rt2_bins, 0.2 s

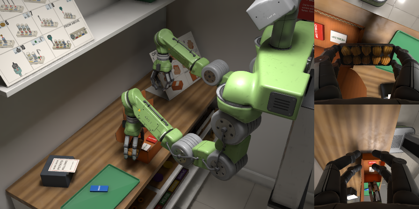R 587 -275 1073, -4 13 -99, -100 1 4, 24, tips 19 -20 147, 18 20 147, -18 20 147, -18 -20 147. L 536 74 965, 1 0 -100, -28 96 0, 121, tips 19 68 147, 18 -69 147, -18 -69 147, -18 68 147. Base. Camera -94 1002 1961, 40 -72 -57, -87 -48 0

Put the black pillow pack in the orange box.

0 128 128 128 128 128 128 206 128 128 128 128 128 128 128 128 128 128 128 128 126 95 129 129 128 109 40 128 128 128 128 128 128 128 128 128 128 128 128 128 128 128
